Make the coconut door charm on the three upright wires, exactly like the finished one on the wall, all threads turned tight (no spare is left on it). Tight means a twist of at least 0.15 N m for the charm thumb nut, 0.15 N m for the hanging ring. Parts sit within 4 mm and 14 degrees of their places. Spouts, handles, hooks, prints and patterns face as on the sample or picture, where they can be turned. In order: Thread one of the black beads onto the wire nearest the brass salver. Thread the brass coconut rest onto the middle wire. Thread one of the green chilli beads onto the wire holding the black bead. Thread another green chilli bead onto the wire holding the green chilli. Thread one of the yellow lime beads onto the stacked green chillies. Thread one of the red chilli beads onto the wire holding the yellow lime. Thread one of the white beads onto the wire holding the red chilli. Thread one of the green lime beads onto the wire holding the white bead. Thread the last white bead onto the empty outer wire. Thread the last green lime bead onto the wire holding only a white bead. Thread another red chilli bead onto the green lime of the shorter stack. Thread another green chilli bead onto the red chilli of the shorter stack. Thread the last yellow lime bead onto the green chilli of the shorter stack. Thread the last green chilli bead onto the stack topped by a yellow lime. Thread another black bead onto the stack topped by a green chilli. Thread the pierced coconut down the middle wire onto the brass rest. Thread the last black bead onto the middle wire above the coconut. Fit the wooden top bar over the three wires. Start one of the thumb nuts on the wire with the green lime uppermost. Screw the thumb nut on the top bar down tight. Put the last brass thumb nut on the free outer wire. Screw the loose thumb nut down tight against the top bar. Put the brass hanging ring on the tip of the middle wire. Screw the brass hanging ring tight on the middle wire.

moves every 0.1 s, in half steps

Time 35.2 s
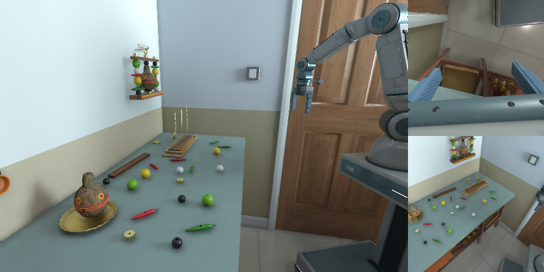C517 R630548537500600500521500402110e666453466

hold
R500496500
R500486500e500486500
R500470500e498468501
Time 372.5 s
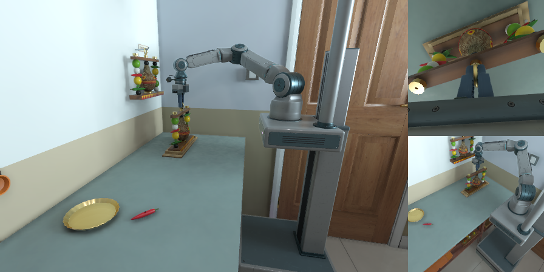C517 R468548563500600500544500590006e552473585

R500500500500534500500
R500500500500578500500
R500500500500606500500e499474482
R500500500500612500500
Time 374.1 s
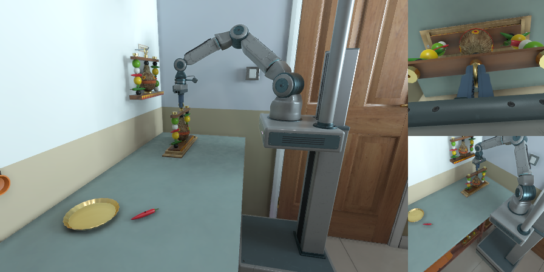C517 R468549563500600500468500405006e548452564

R500500500500614500500
R500500500500614500500
R500500500500614500500e490486467
R500500500500614500500
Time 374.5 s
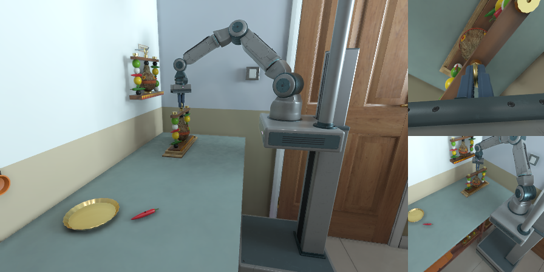C517 R468549563500600500412500452006e546449557

R500500500500614500500
R500500500500614500500e489490470
R500500500500614500500
R500500500500614500500
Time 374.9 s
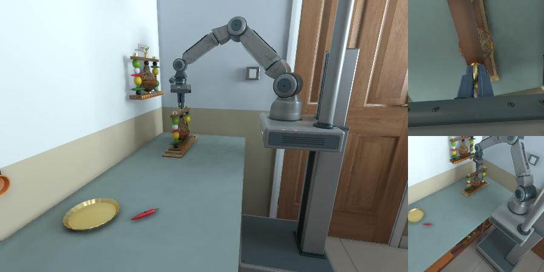C517 R468549563500600500410500543006e544446550

R500500500500614500500
R500500500500612500500e489496472
R500500500500580500500
R500500500500536500500
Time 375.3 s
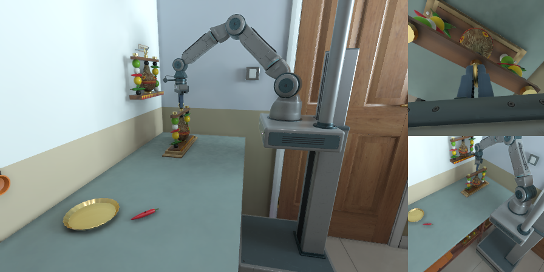C517 R468549563500600500464500593006e542445544

hold
hold
R500500500500498500540
R500500500500498500540
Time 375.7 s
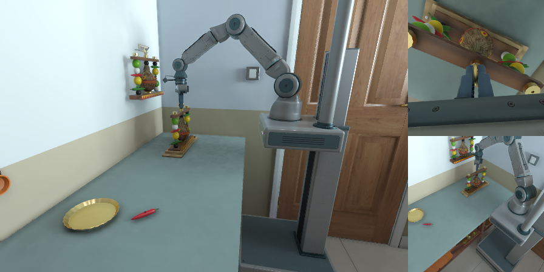C517 R468549563500600500467500594006e542445544

R500500500500500500540
R500500500500500500516
hold
hold
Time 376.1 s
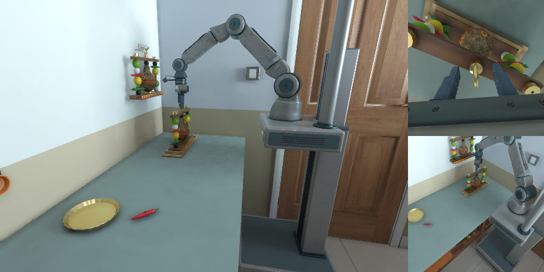C517 R468549563500600500467500594051e542445544

R500500500500486500500
R500500500500440500500
R501500502500400500500
R501500502500382500500e513506536
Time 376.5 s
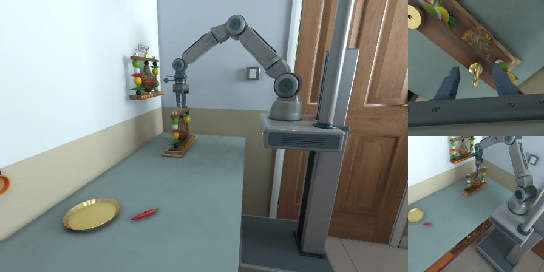C517 R468549563500600500433500574051e543446547

R500500500500380500500
R500500500500378500500
R500500500500378500500e511512538
R502500499500380500500
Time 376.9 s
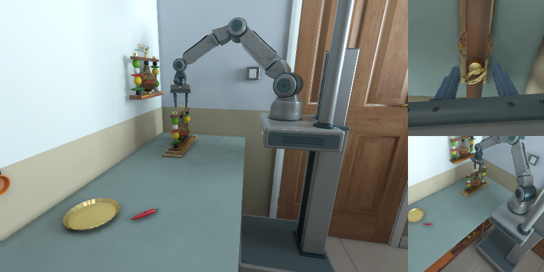C517 R468549563500600500400500493051e545448554

R502500501500380500500
R500500500500380500500e511518538
R499500498500380500500
R500500500499378498500
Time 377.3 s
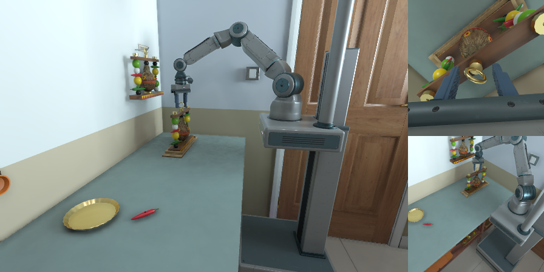C517 R468549563500600500442500418051e548451562

R500500500499378498500e507524538
R500502500500380500500
R501500502500394500500
R500500500500438500500
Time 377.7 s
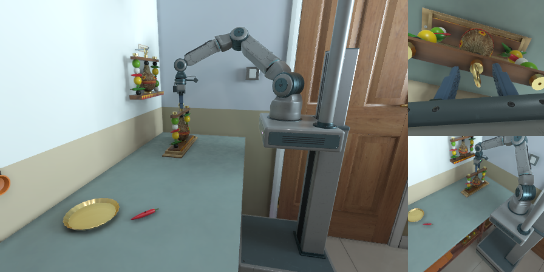C517 R468549563500600500525500403051e549456569

R499500498
hold
hold
R500500500500500500460
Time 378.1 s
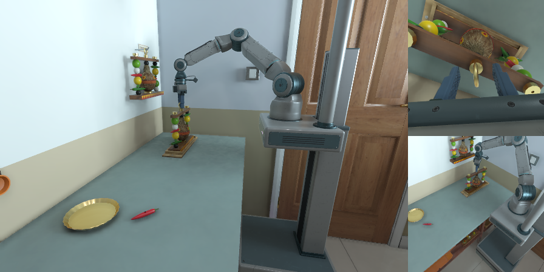C517 R468549563500600500533500406051e549456570

R500500500500500500460
R500500500500500500460
R500500500500500500482
hold
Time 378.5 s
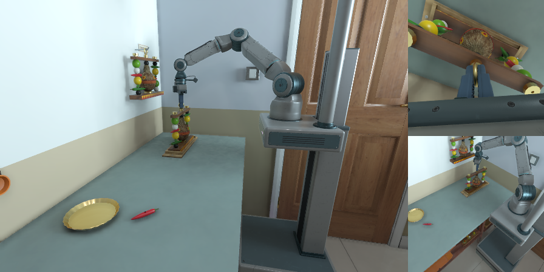C517 R468549563500600500533500406005e549456570

hold
R500500500500514500500
R500500500500558500500e498492488
R500500500500596500500
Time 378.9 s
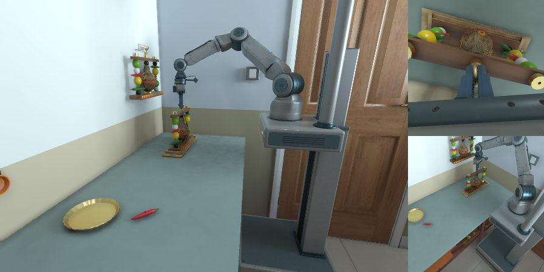C517 R468549563500600500506500400006e549455569

R500500500500612500500
R500500500500614500500e492480467
R500500500500614500500
R500500500500614500500
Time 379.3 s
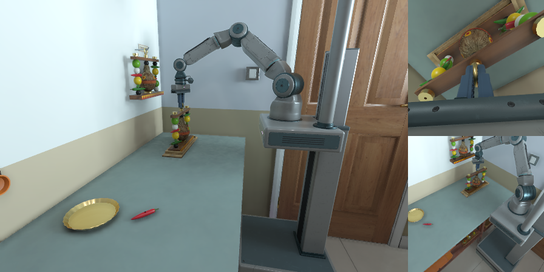C517 R468549563500600500429500429006e547451561

R500500500500616500500e490484467
R500500500500616500500
R500500500500614500500
R500500500500600500500e492490473
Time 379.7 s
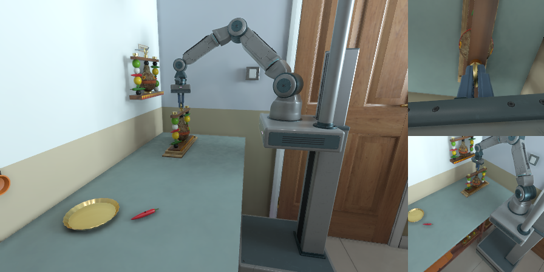C517 R468549563500600500400500505006e545448554

R500500500500560500500
hold
hold
R500500500500504500540
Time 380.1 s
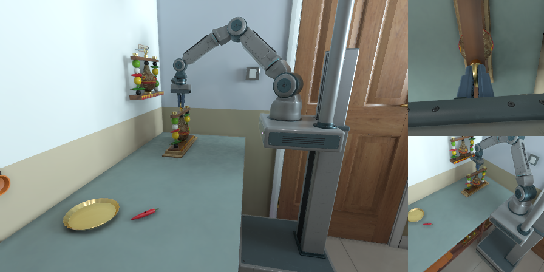C517 R468549563500600500402500521006e545447552

R500500500500504500540
R500500500500502500540
R500500500502502499512
hold
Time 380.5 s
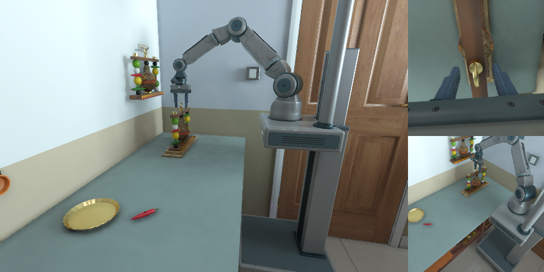C517 R468549563500600500403500522050e545447552

R499498498500500500500
R500498500
R500484500
R500462500
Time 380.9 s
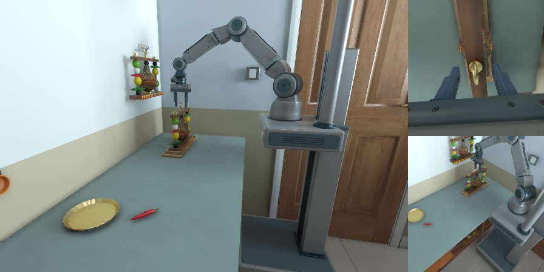C517 R468546563500600500402500522050e545446552

R508434498
R518414497
R536410494
R557418489e565448479
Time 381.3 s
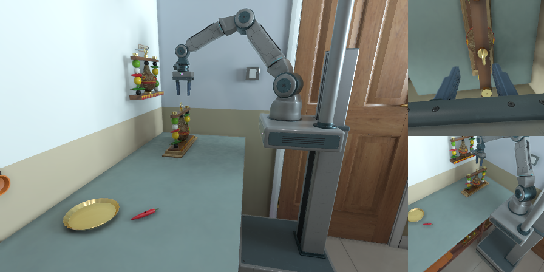C517 R472531562500600500402500522050e553439548

R577442485e574446476
R589470484e574450469
R579500485
R555518490
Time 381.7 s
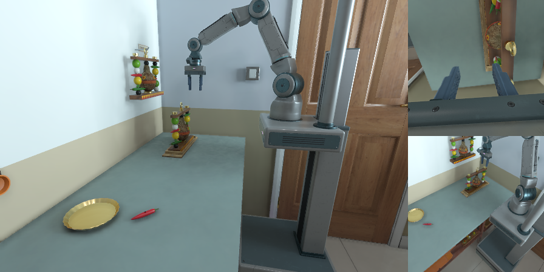C517 R491524559500600500402500522050e568428542

R528520496
R510510499
hold
hold
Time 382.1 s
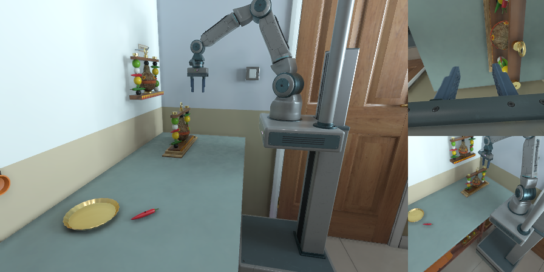C517 R493526558500600500402500522050e570427541

hold
hold
hold
hold
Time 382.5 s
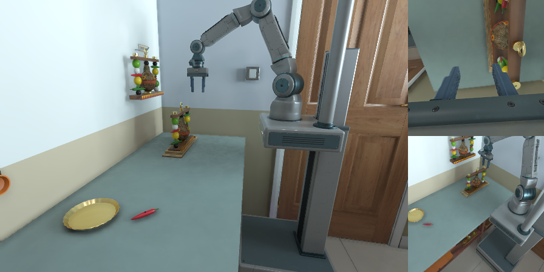C517 R493526558500600500402500522050e569427541

hold
hold
hold
hold
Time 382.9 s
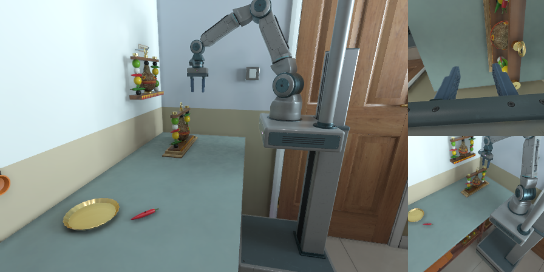C517 R493526558500600500402500522050e569427541

done
